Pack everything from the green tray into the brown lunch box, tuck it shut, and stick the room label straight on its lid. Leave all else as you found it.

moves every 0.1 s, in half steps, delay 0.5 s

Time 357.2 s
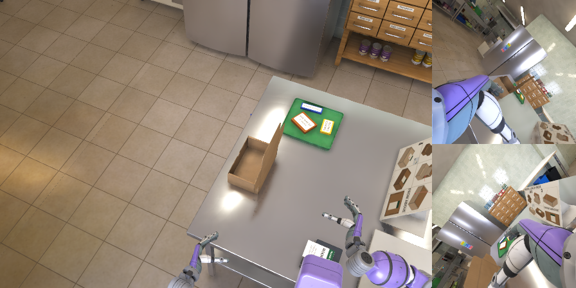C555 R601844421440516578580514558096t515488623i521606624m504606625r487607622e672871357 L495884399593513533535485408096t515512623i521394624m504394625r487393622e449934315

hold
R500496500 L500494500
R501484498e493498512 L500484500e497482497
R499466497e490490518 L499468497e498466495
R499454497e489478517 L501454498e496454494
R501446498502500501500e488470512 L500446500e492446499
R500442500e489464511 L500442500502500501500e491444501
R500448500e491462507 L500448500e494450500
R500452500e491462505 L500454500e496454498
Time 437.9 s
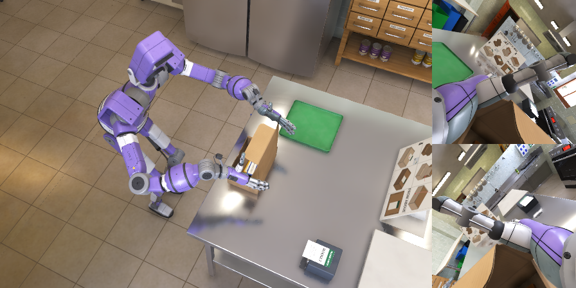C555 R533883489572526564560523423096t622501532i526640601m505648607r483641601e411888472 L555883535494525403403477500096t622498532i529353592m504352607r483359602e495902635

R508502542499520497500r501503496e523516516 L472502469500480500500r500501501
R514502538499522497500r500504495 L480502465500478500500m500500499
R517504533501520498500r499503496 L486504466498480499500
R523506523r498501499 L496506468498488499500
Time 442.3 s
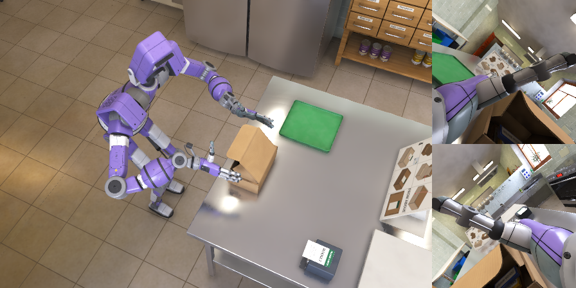C555 R505884500579528555557500418096t622501532i526640601m504648607r483641602e385887468 L534899551506517402401513496096t622498532i529353592m501353607r484359602e476912663

hold
hold
hold
R513490505491494507500t492490530i496470520m500457518r505461519e525486497 L502478510509500493500
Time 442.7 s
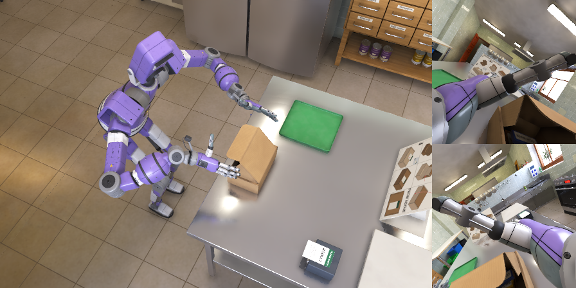C555 R502875497571541556562499422096t622501532i526640601m504648607r483641602e384875464 L538899559499530405404527510096t622498532i529353592m501352607r484359602e482897673

R525478513481490514500t472484559i495459524m500453518 L506456518517500485500
R532472516475486518500t443484573r503470512 L509440525524500480500
R533476518474486520500t417494559r500490502 L509436530528500479500
R532478518475486522500t421507534m500495500r500496501 L508432532531502478500e507400525
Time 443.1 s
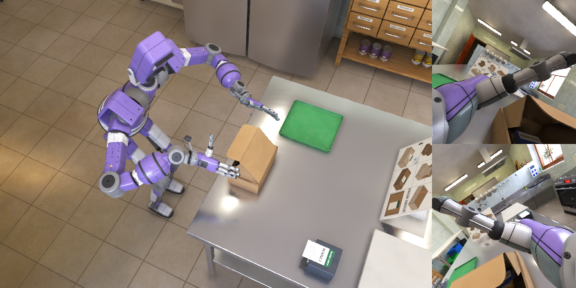C555 R502875497571541557562499422096t622501532i526640601m504648607r483641602e384875464 L539899560498533406405529512096t622498532i529353592m501352607r484359602e483894674

R531482515476486527500 L507434531529502477500e500412520
R527488513478488527500t478506503 L507436529529504477500e495434517
R525494513478490527500t494504501 L505442524529506477500e495450511
R523498512479490530500 L505444524529506477500
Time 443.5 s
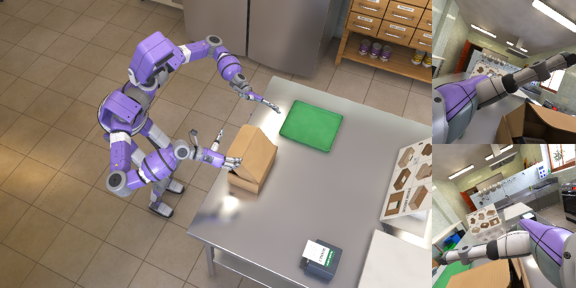C555 R506872500564553556567496426096t594486590i521603624m504604625r488604621e392873464 L540891563501543410408536516096t622498532i529353592m501353607r484359602e485884677

R521500511480490533500 L502452520529508477500
R520504510481490531500 L499464517528512479500
R521506513481490531500 L496474514528516479500
R522510514482492532500 L494492508525520482500
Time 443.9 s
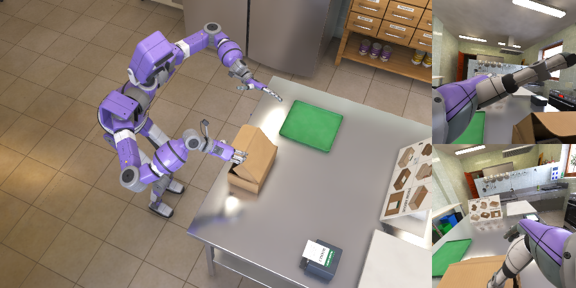C555 R512869503545575549576497435092t516492624i521599625m504599625r488600622e407867466 L542877571509562422416546527096t622498532i529353592m501352607r484359602e486866682

R525510517482490532500 L494514504522524483500
R528512521482488532500 L498540499521526485500
R531512528483486530500 L502560496521526485500
R539514536484482528500 L504580495521528487500
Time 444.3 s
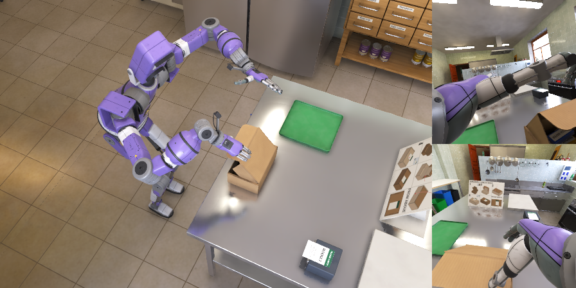C555 R515869505525588541580505440089t515495625i521599625m504599625r488600622e421860471 L543869575515574434424551541096t622498532i529353592m501352607r484359602e485859683

R545518543486480529500 L507594494520528489500
R541532547487480525500 L511602494519528491500e517522479
R530546547489482521500 L510606491517528490500e519524475
R512556533492488514500 L511608489516526492500
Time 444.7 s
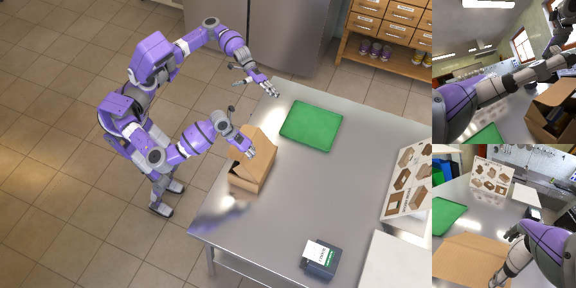C555 R520872509497596529582519446089t515495625i521599625m504599625r488600622e435853480 L542873576514583446441551563096t622498532i529353592m501352607r484359602e485858682

R495556517 L512602492514522493500
R488546508 L509588493512520492500
R490532504 L507568494509516493500
R495516502 L503536497
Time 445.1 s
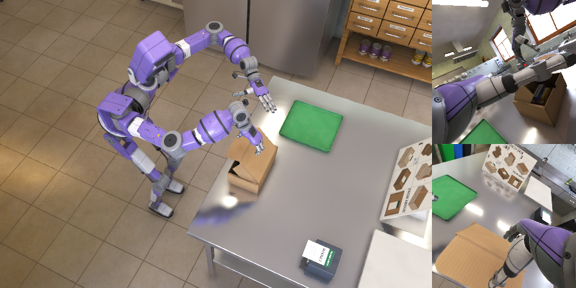C555 R528878518475595517584531456089t515495625i521599625m504599625r488600622e450848495 L543893575510589456460544580096t622498532i529353592m501352607r484359602e489862679

hold
hold
hold
R496508500495498491500t500501500i500497500m500496501r500498500
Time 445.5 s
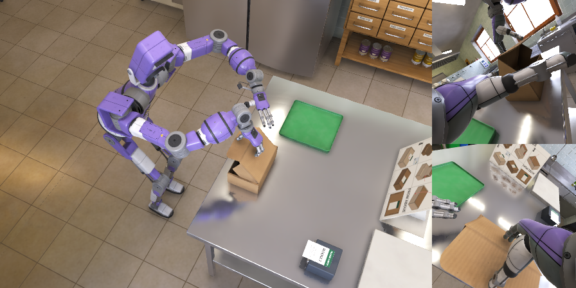C555 R527887521470594514585533458089t515495625i521599625m504599625r488600622e452853498 L545912574509592463474538589096t622498532i529353592m501352607r484359602e493870672

R489516500491498481500t500507500i500492500m500491501r500492500e474510463
R487518501489500476500t500510500i500501500m500500501r500489500
R488516502487500473500t500510500i500503500m500502500r500489500
R494516504487500475500t500503501i500494501m500497500r500497500
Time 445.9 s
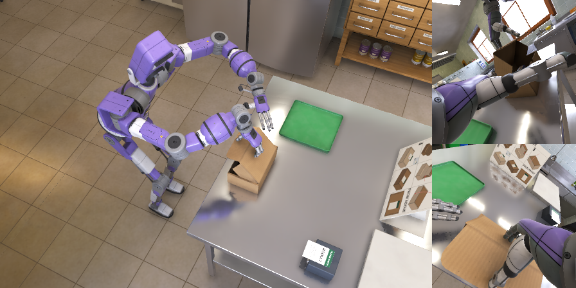C555 R526889521471595514585532458089t515495625i521599625m504599625r488600622e452854497 L546917574509593464478537590096t622498532i529353592m501352607r484359602e493872671

R497516503489500476500t500501501i500492501m500496500r500499500
R497516503489500476500t500501500i500493500m500495499
R496516500487500473500t500503500
R497516501487500473500t500502500i500498500m500499500
